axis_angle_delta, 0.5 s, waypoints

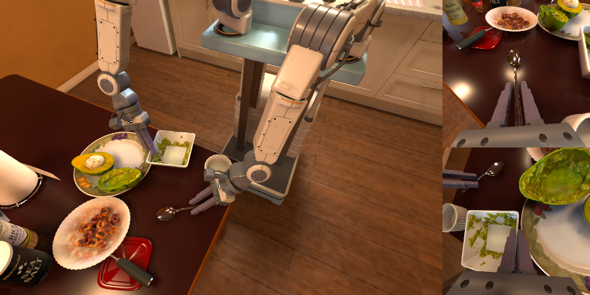R 747 -266 48, 23 40 -89, 29 -90 -33, 4. L 842 -52 15, 47 -56 -68, -77 -64 0, 20. Camera 1001 117 626, -52 -25 -81, -43 90 -1

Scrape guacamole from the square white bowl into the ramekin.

right position: 0.0 0.0 0.0; rotation: -0.90 -0.40 0.19 0.3; gripper: 0.0
left position: 0.0 0.0 1.4; gripper: 0.0
